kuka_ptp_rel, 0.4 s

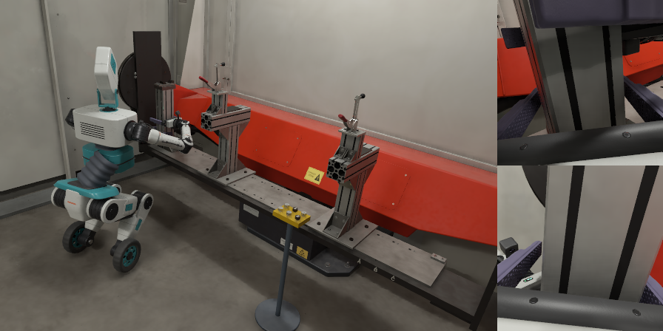R joints 61 25 -57 69 -38 46 -81, 615 48 225, 18 98 1, 98 -18 0, 128. L joints 46 31 -64 90 -61 -5 -66, 636 -25 133, 69 -72 3, -72 -69 0, 128. Torso joints 38. Base. Camera -1537 -1502 1043, 85 33 -41, 39 -92 7

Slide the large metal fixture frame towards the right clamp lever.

R: PTP_REL {A1 -0.38, A2 0.51, A3 -0.09, A4 1.34, A5 -0.16, A6 -0.72, A7 0.34}
L: PTP_REL {A1 -0.23, A2 0.67, A3 -0.32, A4 1.08, A5 0.09, A6 -0.56, A7 -0.19}
